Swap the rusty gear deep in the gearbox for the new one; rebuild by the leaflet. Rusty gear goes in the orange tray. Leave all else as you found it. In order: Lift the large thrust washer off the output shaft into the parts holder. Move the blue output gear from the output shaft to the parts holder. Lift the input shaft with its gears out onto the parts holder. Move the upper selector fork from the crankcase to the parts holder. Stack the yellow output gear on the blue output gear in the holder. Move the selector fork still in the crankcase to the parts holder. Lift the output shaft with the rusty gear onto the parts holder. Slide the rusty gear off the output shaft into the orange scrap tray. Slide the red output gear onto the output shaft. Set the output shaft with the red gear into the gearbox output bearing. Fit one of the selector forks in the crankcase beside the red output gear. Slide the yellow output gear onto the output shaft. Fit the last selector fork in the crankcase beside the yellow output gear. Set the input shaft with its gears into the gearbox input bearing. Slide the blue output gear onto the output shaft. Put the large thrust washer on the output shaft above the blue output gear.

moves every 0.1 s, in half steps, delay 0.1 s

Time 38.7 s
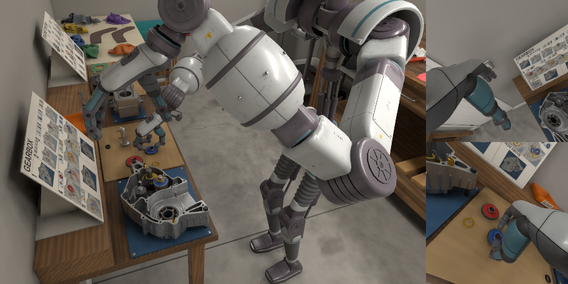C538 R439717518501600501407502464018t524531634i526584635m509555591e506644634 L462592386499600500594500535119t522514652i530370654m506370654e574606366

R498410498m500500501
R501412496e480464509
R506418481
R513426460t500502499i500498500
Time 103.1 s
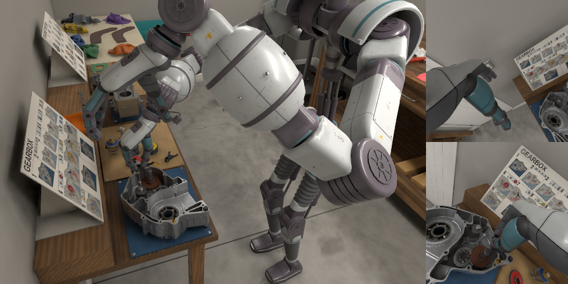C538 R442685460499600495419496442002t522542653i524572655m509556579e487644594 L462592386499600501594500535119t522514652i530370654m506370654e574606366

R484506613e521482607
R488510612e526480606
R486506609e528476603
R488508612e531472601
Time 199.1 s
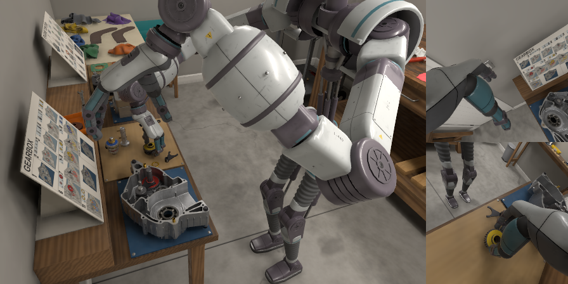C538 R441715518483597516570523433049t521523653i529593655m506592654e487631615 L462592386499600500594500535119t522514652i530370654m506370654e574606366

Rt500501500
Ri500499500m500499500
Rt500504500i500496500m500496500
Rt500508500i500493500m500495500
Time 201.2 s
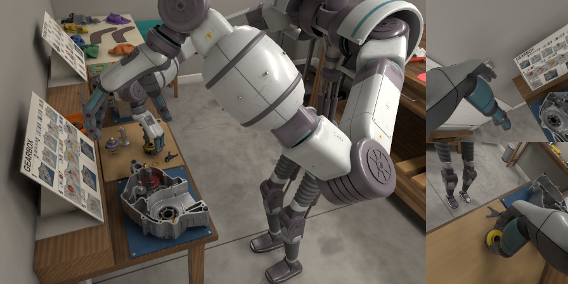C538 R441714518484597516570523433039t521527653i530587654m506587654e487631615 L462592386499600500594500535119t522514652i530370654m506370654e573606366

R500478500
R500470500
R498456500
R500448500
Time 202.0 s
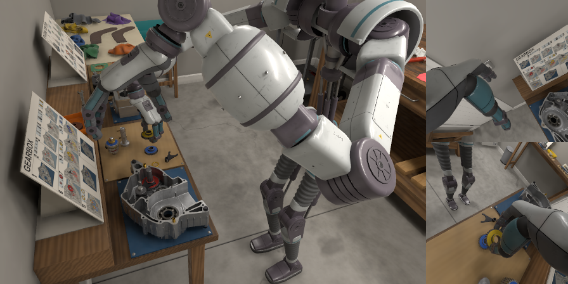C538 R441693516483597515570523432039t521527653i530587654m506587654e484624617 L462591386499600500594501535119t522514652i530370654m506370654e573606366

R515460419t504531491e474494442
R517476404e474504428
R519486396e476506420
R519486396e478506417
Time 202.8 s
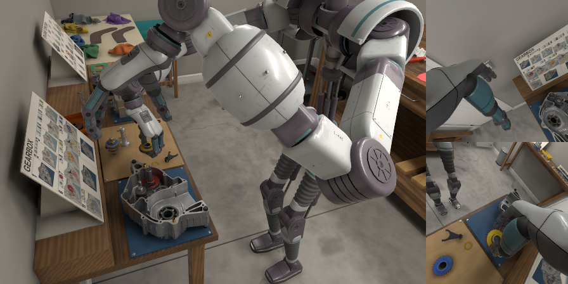C538 R448685478484597516570523433039t521527653i530587654m506587654e476624589 L462591386499600500594500535119t522514652i530370654m506370654e574606366

R517490406498500500500e493498417
R515498419
R509516449
R504524476
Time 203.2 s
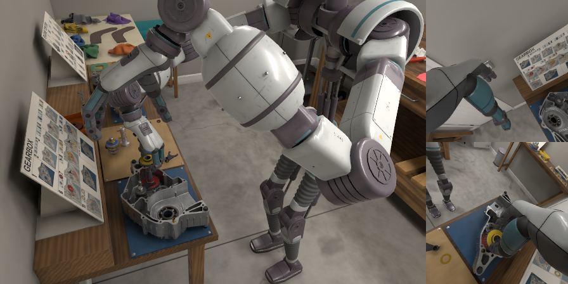C538 R451685458484597516570522433039t521527653i530587654m506587654e474625569 L462592386499600500594500535119t522514652i530370654m506370654e574606366

R501518496
hold
Rt505531491
hold
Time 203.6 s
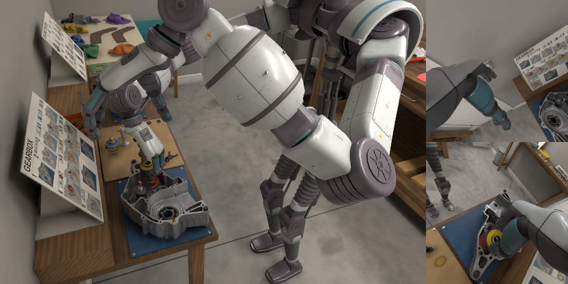C538 R451687458484598515570522432039t521527653i530587654m506587654e475626569 L462591386499600500594501535119t522514652i530370654m506370654e573606366

hold
hold
R500500500502500500500
R500502498504500503500
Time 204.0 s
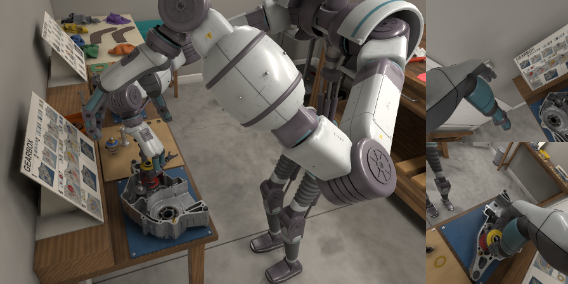C538 R451687458484597516570522433039t522527653i530587654m506586654e475626568 L462592386499600500594500535119t522514652i530370654m506370654e574606366

R503504496505500505500
R503508496507500505500
R502510498
R502510498
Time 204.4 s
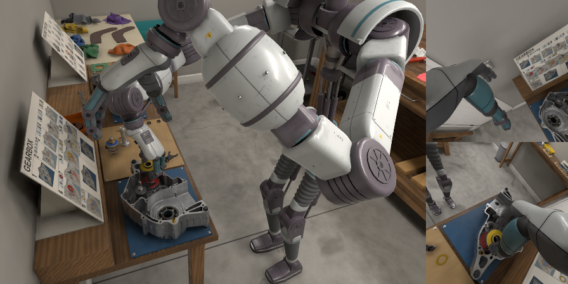C538 R451689458481596519570527433039t522527653i530587654m506586654e475625567 L462592386499600500594500535119t522514652i530370654m506370654e574606366

R500510500
R500510500
R500510500
R500510500
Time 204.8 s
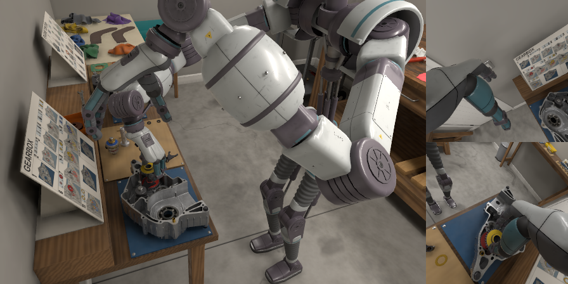C538 R451691457481596519570527433039t522527653i530587654m506586654e475627566 L462592386499600500594500535119t522514652i530370654m506370654e574606366

R500510500
R500508500
R500508500
R500510500
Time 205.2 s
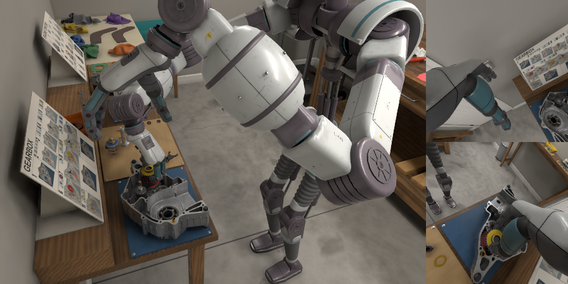C538 R451693457481596519570527434039t522527653i530587654m506586654e476628566 L462592386499600500594500535119t522514652i530370654m506370654e574606366

R500510500
R500510500
R500508500
R502510500
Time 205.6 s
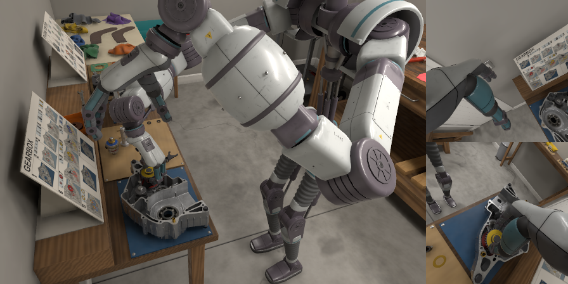C538 R451696457481596519570527433039t522527653i530587654m506586654e476628566 L462592386499600500594500535119t522514652i530370654m506370654e574606366

R500510500
R500510500
R500510500
R502510500
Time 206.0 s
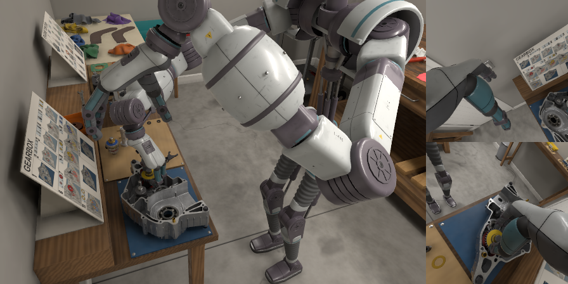C538 R451698457481596519570527433039t522527653i530587654m506586654e477630565 L462592386499600500594500535119t522514652i530370654m506370654e574606366

R502510500
R500510500
R500510500
R500510500
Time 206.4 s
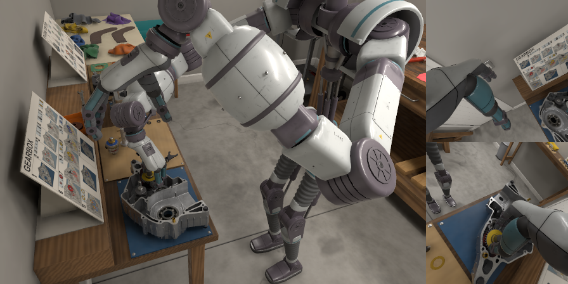C538 R451701457481596519570527433039t522527653i530587654m506586654e477631565 L462592386499600500594500535119t522514652i530370654m506370654e574606366

R500508500
R500508500e498496498
R500510500t503531491
R500510500
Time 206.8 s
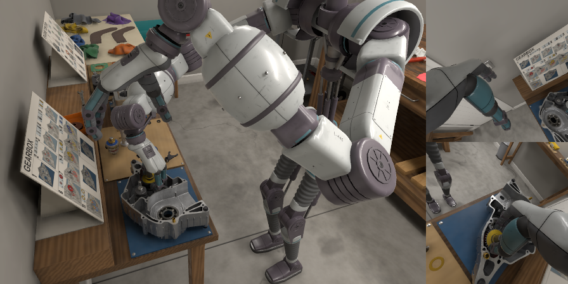C538 R451703457481596520570527434039t522527653i530587654m506587654e477631565 L462592386499600500594501535119t522514652i530370654m506370654e574606366

R502508500
R500498500 L500500500
hold
hold
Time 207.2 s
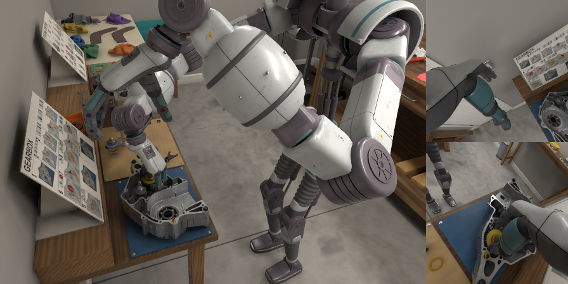C538 R451703458481596519570527433039t522527653i530587654m506586654e478631565 L462592386500600500594500535119t522514652i530370654m506370654e574606366

hold
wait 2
R500500500t502522495i499487497m500494498
Rt500507499i500496499m500498499
Rt500499500i500501500m500501500
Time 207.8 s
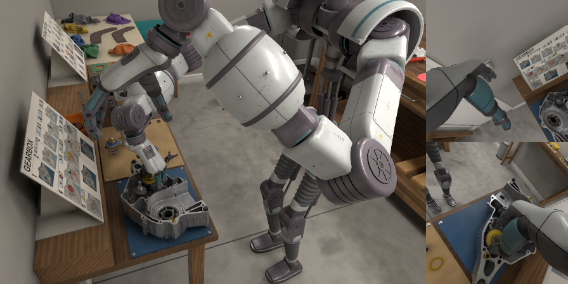C538 R451703457481596519570527433039t522527653i530587654m506586654e478631565 L462592386499600500594500535119t522514652i530370654m506370654e574606366

hold
Rt500499500i500501500m500501500
Rt500499500m500501500
Rt500497500i500503500m500503500
Rt500495500i500506500m500505500
Ri500505500
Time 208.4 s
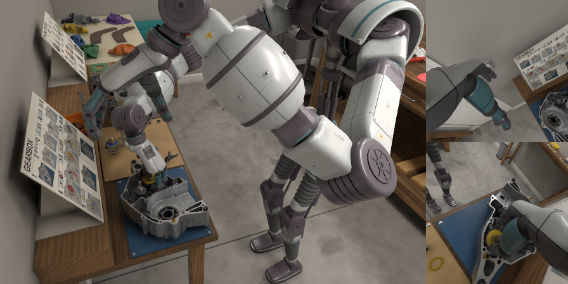C538 R451703457481596519570527433045t522524653i530590654m506589654e477631565 L462592386499600500594500535119t522514652i530370654m506370654e574606366

Rt499497500i500501500m500502500
R500496500t499500500
R502482500
R500460500t500501500
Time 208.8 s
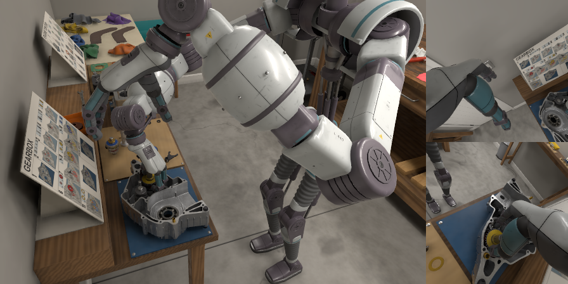C538 R451703457481596519570527434052t521521653i530593654m506593654e477631565 L462592386499600500594500535119t522514652i530370654m506370654e574606366

R500436500t500502500
R500424500
R500432500 L500500500
R500452502
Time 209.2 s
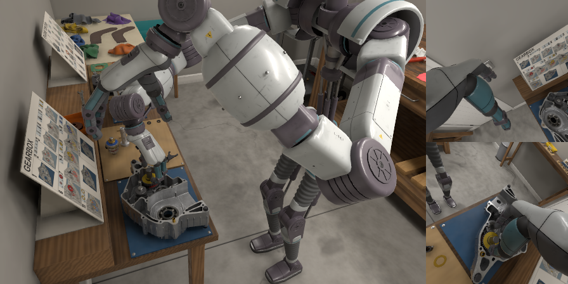C538 R451689457481596519570527433050t521523653i530593654m506593654e475625567 L462592386499600500594500535119t522514652i530370654m506370654e574606366

R500478500
hold
hold
R500500500
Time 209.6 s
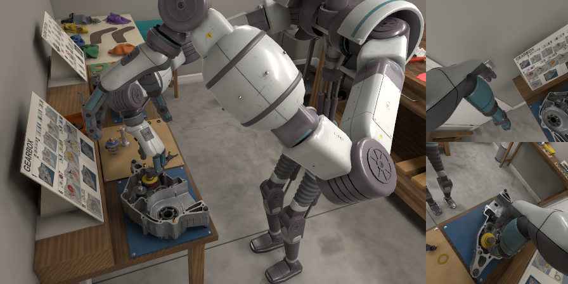C538 R451685457481596519570527433050t521523653i530593654m506593654e474624567 L462592386499600500594500535119t522514652i530370654m506370654e574606366

hold
Rt500495501i499506502m500494497
Rt500484502i496519502m500475482
Rt500472500i493528500m501467463
Rt500471497i493526496m503472448
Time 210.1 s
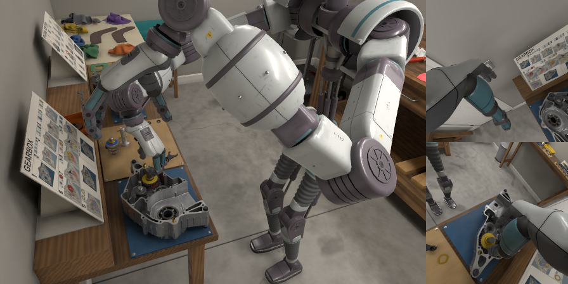C538 R451685457481596519570527433059t521511655i527607657m506574641e474624567 L462591386499600500594500535119t522514652i530370654m506370654e574606366

Rt500480497i495516496m502487465
Ri498506498m501499482
Rm500499493
Rm500500495
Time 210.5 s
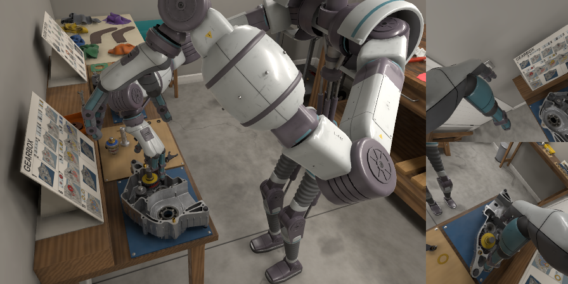C538 R451685457481596519570527433085t521486652i521628653m508555596e474624567 L462592386499600500594500535119t522514652i530370654m506370654e574606366

Rt500502501i500498501
R501496504500504500500t500505502i500494502m500500499
R500494510498510500500t500508501i500491501e497494518
R501498518496520499500t500510501i500490501
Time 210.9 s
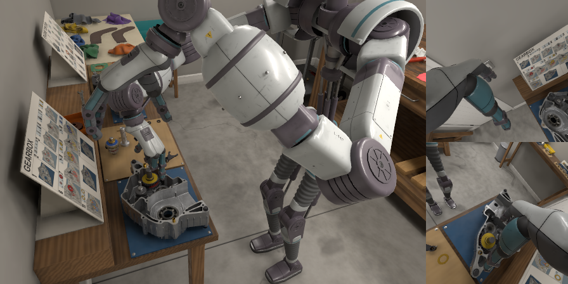C538 R451685458481596520569527433081t521488653i522626654m508555593e474624567 L462592386499600500594500535119t522514652i530370654m506370654e574606366

R503502527494528501500t500510500i500490500
R504508533494534501500t500510500i500491500
R504506533492536501500t500510500i500490500
R505506531492536499500t500510500i500490500
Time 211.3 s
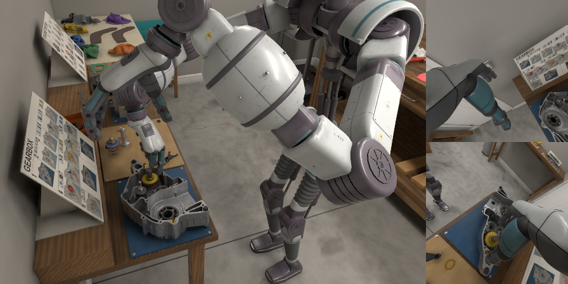C538 R452685463485597520555525420061t521502653i522612655m508555593e475625577 L462592386499600500594500535119t522514652i530370654m506370654e574606366

R504506533492536499500t500511500i500490500
R504506533492536501500t500510500i500490500
R504506533492538501500t500509500i500489500
R504506533492538499500t500509500i500489500
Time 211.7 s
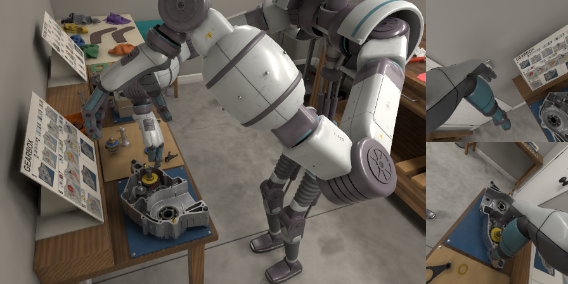C538 R453686469490598517532520407041t521515653i522599655m508554593e478629590 L462592386499600500594500535119t522514652i530370654m506370654e574606366

R504506533492536499500t500509500i501489500e516504560
R504506533494536501500t500510500i501493500
R504506533494536501500t500510500i501494500
R506508534492536501500t500499500i500497500
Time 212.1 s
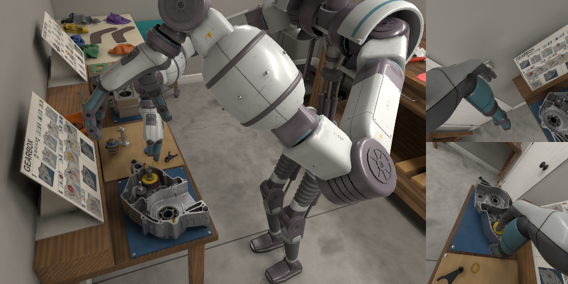C538 R454687477495599514502514401022t521528654i523585655m508554593e483631605 L462592386499600500594500535119t522514652i530370654m506370654e574606366

R506508536492536501500t500506498i501489498m500500499
R504506533492536501500t500502500i500498500m500500501
R504506533494536501500t500504500m500500501
R504508533494536501500t500503501i500503501
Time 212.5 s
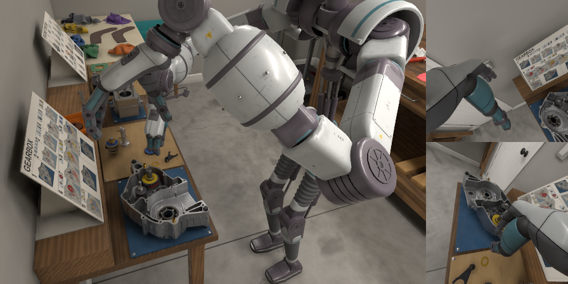C538 R456688483498599510479509403013t521532653i523578654m508554592e487633614 L462591386499600500594500535119t522514652i530370654m506370654e574606366

R504506533492536501500t501508498i501491498m500500498
R506508532492536501500t500502500i499500500m500500499
R505508529494536501500i500502500
R506510525494538501500i499505501m500500501
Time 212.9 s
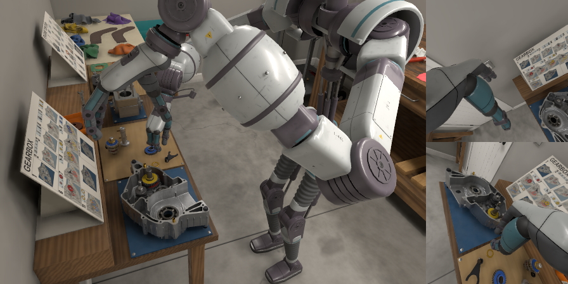C538 R457690490499600504454504411007t522538652i524576654m508554592e493636623 L462592386499600500594500535119t522514652i530370654m506370654e574606366

R504510523494538501500
R502510521494536501500
R503510519494536501500e520516514
R503510517494534501500
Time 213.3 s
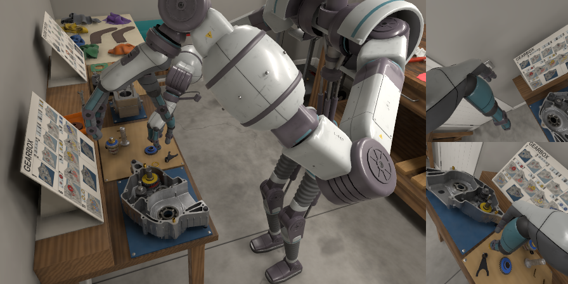C538 R458692495500600499429499429012t521535653i523581655m509554593e500641628 L462592386499600500594500535119t522514652i530370654m506370654e574606366

R505514517494530501500
R506532525496520499500
R506550534500512500500
R505562529
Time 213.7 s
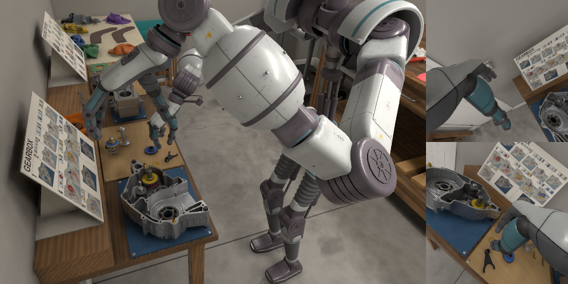C538 R459697499500600495417497444012t521535653i523581655m509554593e505644632 L462592386499600500594500535119t522514652i530370654m506370654e574606366

R503568519
R501560508
R500544500
R500522498
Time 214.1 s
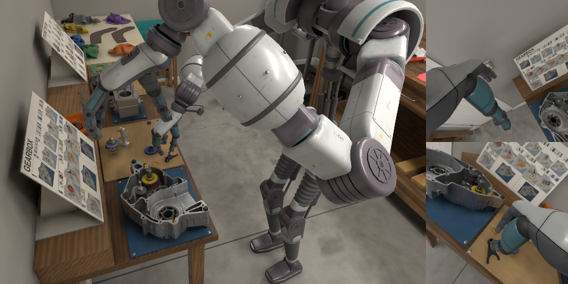C538 R459709503499600496417497445012t521535653i523581655m509554593e509648632 L462591386499600500594500535119t522514652i530370654m506370654e574606366

hold
R502500500
hold
hold
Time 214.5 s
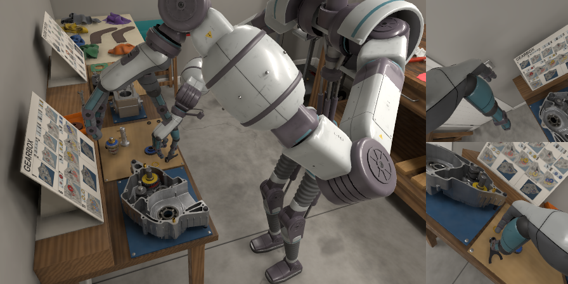C538 R459711503499600496417497445012t521535653i523581655m509554593e509649632 L462591386499600500594501535119t522514652i530370654m506370654e574606366

hold
R498500500498496500500
R498502502498492500500
R497506504500490500500
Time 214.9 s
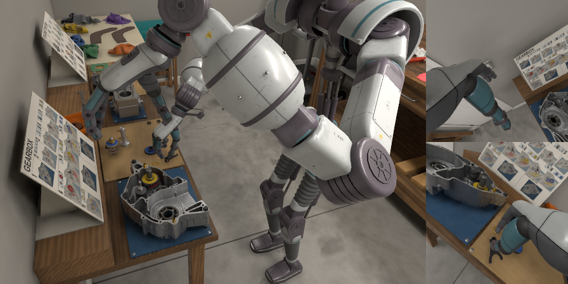C538 R459711503500600495418497443012t521535653i523581655m509554593e509648633 L462592386499600500594500535119t522514652i530370654m506370654e574606366

R499510504500490500500
R498512502500492500500
R498512502500494500500e497492504
R500510500e498496502
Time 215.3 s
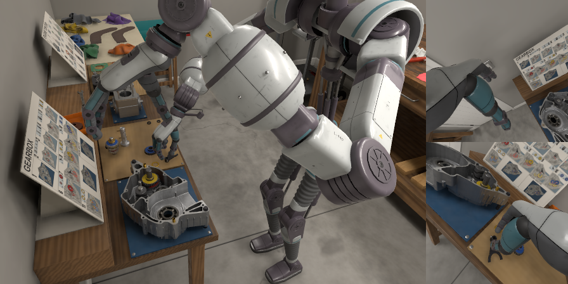C538 R459713503500600495422497438012t521535653i523581655m509554593e509647634 L462592386499600500594500535119t522514652i530370654m506370654e574606366

R500510500e502500500
R502514500e502506498
R500510500e502504500
R500512500e502504500
